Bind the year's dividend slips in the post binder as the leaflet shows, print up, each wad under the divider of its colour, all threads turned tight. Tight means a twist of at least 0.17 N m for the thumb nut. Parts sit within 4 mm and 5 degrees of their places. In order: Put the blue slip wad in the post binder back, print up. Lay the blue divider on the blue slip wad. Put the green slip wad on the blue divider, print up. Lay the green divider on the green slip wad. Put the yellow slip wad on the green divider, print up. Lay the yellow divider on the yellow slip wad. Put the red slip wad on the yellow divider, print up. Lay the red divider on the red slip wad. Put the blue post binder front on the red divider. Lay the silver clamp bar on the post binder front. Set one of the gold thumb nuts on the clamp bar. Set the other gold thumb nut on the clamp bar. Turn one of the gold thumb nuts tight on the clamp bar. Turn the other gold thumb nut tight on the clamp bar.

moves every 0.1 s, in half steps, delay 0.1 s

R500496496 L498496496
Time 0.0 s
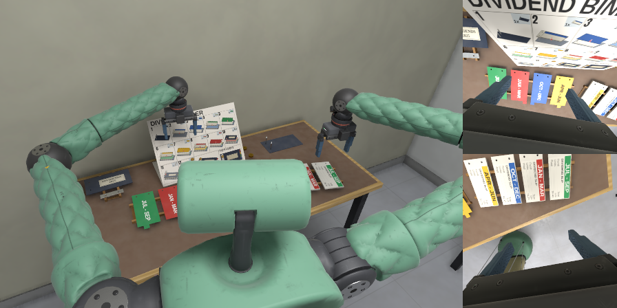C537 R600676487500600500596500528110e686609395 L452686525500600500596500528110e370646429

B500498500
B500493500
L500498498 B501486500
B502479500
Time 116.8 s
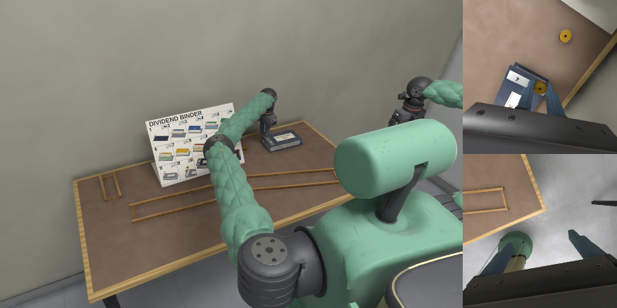C537 R675676515500600500596500528110e761608423 L548728592500600500436500577024e493669477

L505500502500494500500
L512504507500488500500
L518504510500486500500
L518504510500486500500
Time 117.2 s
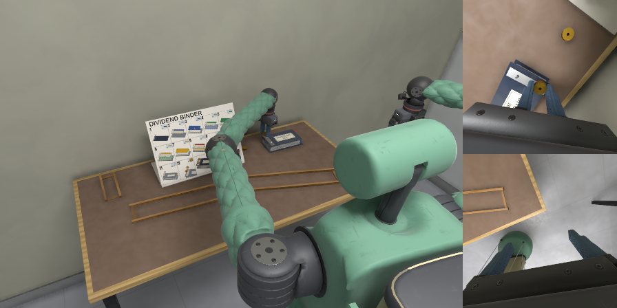C537 R676676515500600500596500528110e762609423 L550729594500600500432500573024e496669478

L510508507502488501500
L505510502
L501510498
L500508496
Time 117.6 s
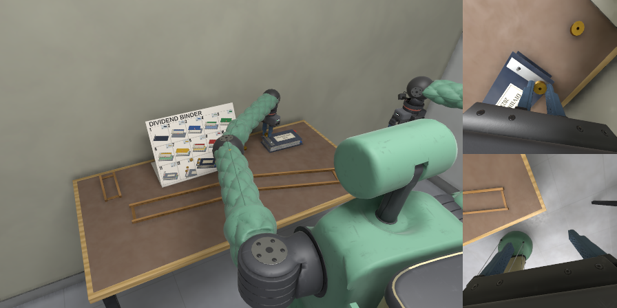C537 R676676515500600500596500528110e761608423 L553732596500600500426500568024e502670479

L499504497
L499500497
hold
hold
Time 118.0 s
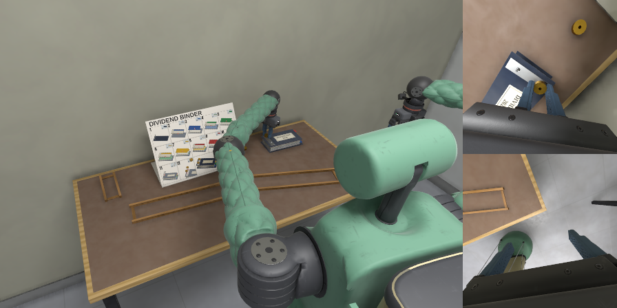C537 R676676515500600500596500528110e761608423 L553733596500600500426500568024e502671479

L499500497501542498500e530498507
L499500497501586498500
L499500497500600500500
L499500497500606500500e533500504
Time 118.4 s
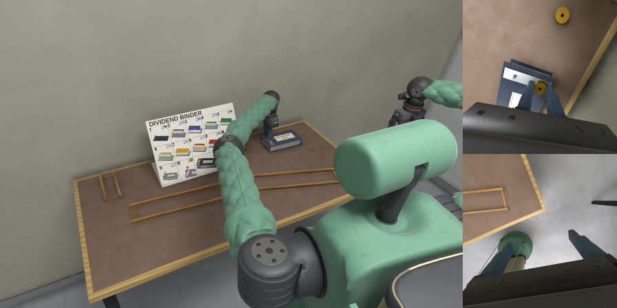C537 R676676515500600500596500528110e761609423 L553733596500600500459500591024e502670479

L499500497500604500504
L499500497500604500500
L499500497500604500500
L499500497500606500500e531502503
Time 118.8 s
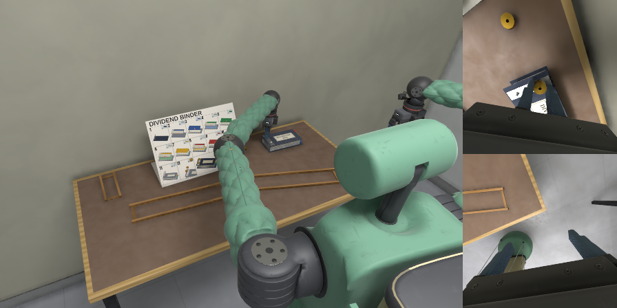C537 R676676515500600500596500528110e761608423 L553733596500600500525500597024e502669479

L500500496500606500500
L499500497500604500500e531502503
L499500497500606500500
L499500497500604500500
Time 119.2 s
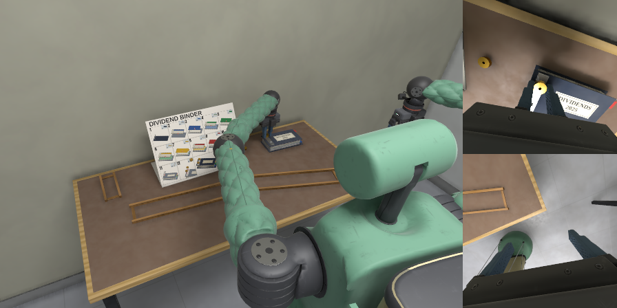C537 R676676515500600500596500528110e761608423 L553733596500600500591500542024e502669479

L500500496500604500500e529500504
L500500496500606500500
L502500496500604500500
L502500496500606500500
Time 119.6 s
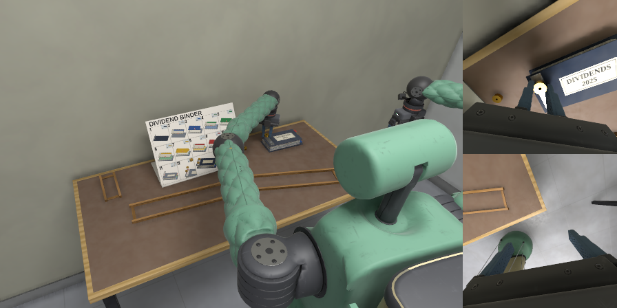C537 R675676515500600500596500528110e761609423 L552733596499600500594501466024e502668479

L502500495500604500500e533502506
L502500495500604500500
L502500495498604499500
L500500496498604499500
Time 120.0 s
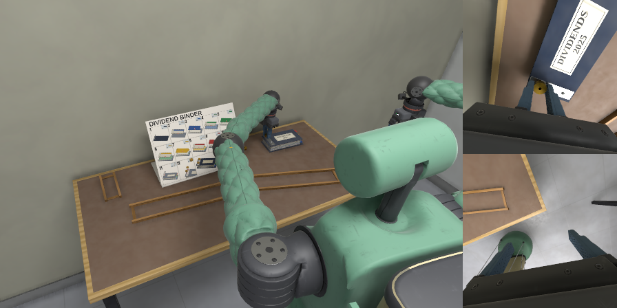C537 R676676515500600500596500528110e762608423 L553733596500600500543501410024e502667479

L502500495500604500500e531502505
L501498494500604500500
L500498496500606500500
L500498496500604500500
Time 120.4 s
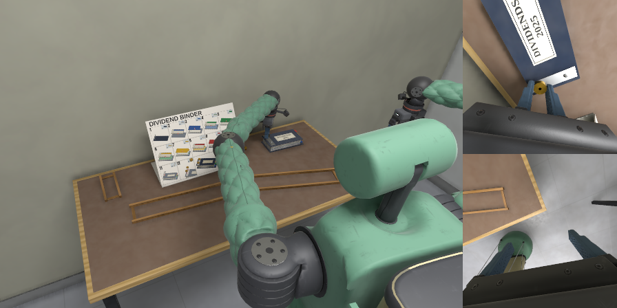C537 R676676515500600500596500528110e762608423 L553733596500600500467500406024e502667479

L500498496500604500500e533502506
L498498495498602499500
L498498495500602500500
L498498495500604500500
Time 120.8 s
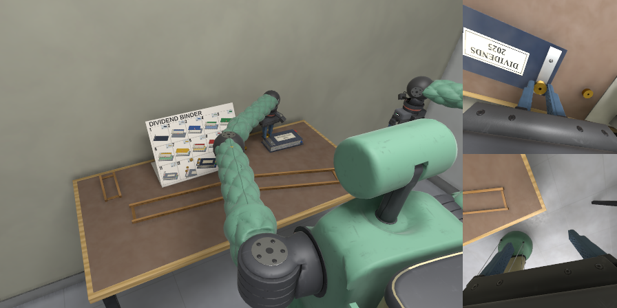C537 R676676515500600500596500528110e762608423 L553733596500600500410500457024e502667479

L498498495500602500500e531502505
L498498495500596500500
L496498494500558500500
L496498494500522500500
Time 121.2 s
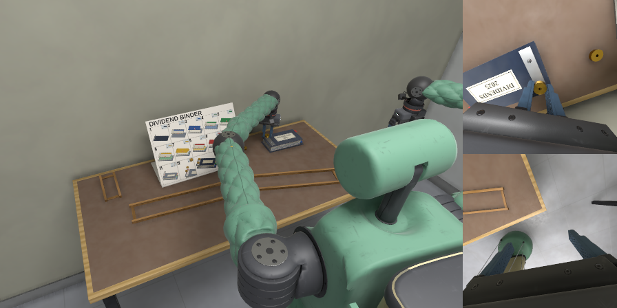C537 R676676515500600500596500528110e762609423 L553733596500600500404500526024e502666479

hold
hold
L497498497500498500510
L497498497500498500509
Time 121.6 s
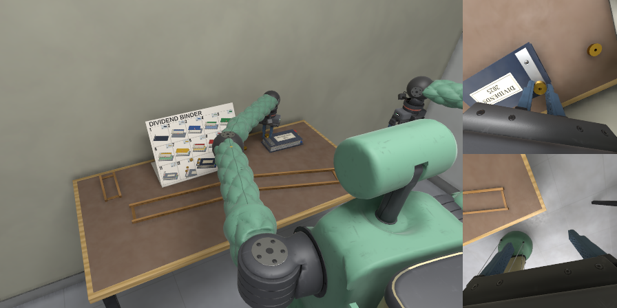C537 R676676515500600500596500528110e761608423 L553733596500600500405500531024e501666479

hold
hold
L500496496500496500500
L500492496500482500500
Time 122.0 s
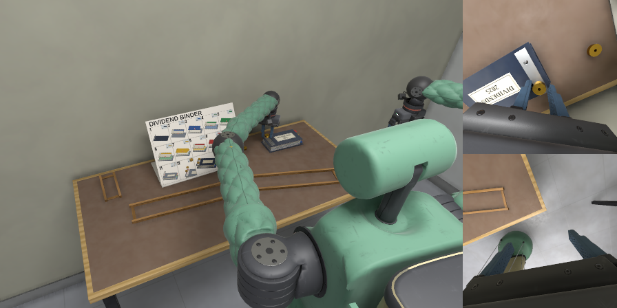C537 R675676515500600500596500528110e761609423 L553734596500600500405500530033e501667479

L497486497500462500500
L497478497500436500500
L499474497500414500500e534494506
L500472496500404500500e532486507
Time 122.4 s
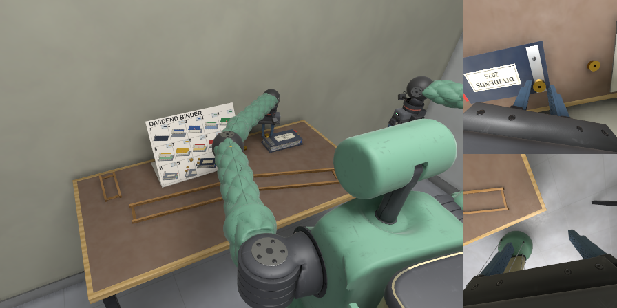C537 R676676515500600500596500528110e762609423 L553732596500600500400500502033e501666479

L500470496500396500500
L497472497500394500500
L497474497500394500500
L496482494500396500500e528498506
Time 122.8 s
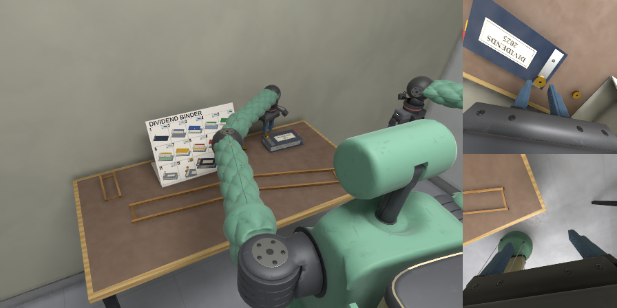C537 R676676515500600500596500528110e762609423 L553725596500600500433500426033e501663479

L494490493500394500500e524500504
L493494495500396500500e527506503
L494496493500398500500e525514502
L494496493500394500500e522510501
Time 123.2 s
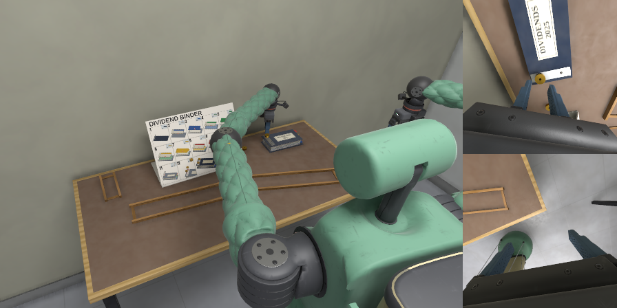C537 R676676515500600500596500528110e762609423 L552724595500600500506500400033e499662479

L494498493500394500500e522508501
L493496495500396500500e523508501
L492496494500392500500e524510504
L486498492500394500500e516510503
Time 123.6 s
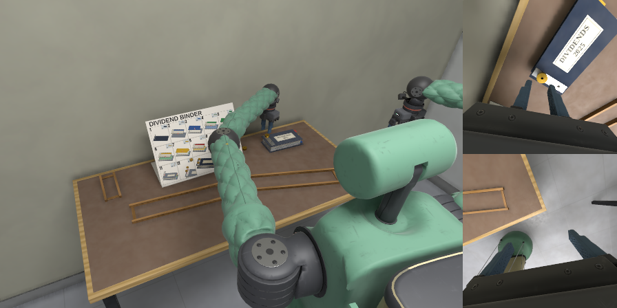C537 R676676515500600500596500528110e762609423 L551724595500600500575500434033e498662479

L481498488500394500504e506512501
L474500484500396500500e496512498
L470500483500396500506e491512496
L469500482500396500500e489514495
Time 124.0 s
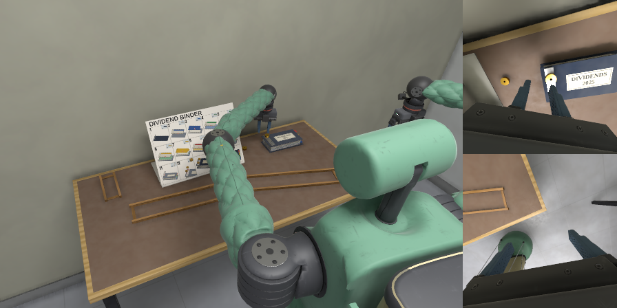C537 R675676515500600500596500528110e762609423 L546725593500600500600500508039e493663478

L469502480500394500500e487516494
L469502480500396500500e487516494
L469504482500396500503e486516492
L469512482500396500500e488520493
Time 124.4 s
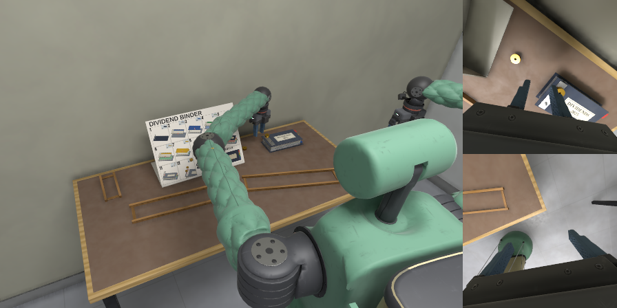C537 R676676515500600500596500528110e762609423 L540726589500600500564500577042e484665475

L469522482500394500500e490524493
L469534482500400500500e493532495
L474542484500410500500e497534492
L480536487500432500500e503526497
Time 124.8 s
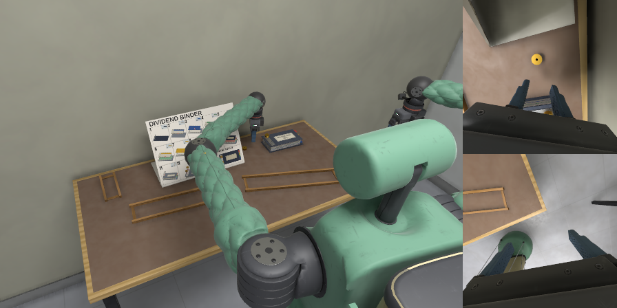C537 R675676515500600500596500528110e762609423 L533732586500600499492501600042e477669472

L486520492500456500500
L494508493500476500500
hold
hold
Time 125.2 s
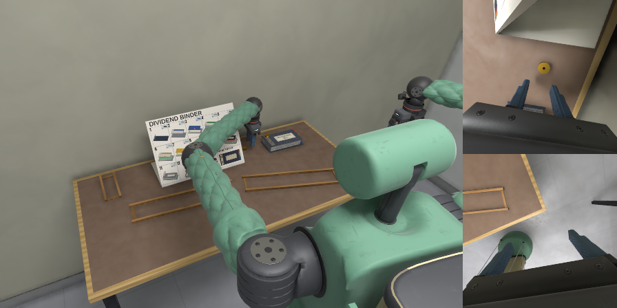C537 R676676515500600500596500528110e762609423 L531737584500600499463501593042e474673471

hold
L491500496500500504500
L485502494498500510500
L480504491492500518500
